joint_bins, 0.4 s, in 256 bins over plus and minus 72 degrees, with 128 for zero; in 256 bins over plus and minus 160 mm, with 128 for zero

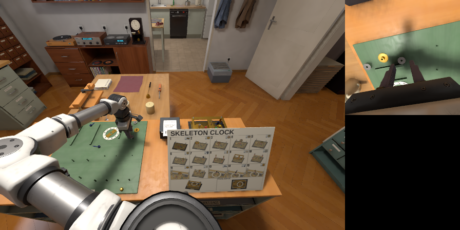R joints -72 100 108 98 81 71 66, 709 226 63, -1 -2 -100, -100 -2 1, 37. Torso joints 669. Base. Camera 251 -2 662, 70 -2 -71, -3 -100 0

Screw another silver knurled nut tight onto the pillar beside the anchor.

129 126 130 127 130 127 129 86 128 128 128 128
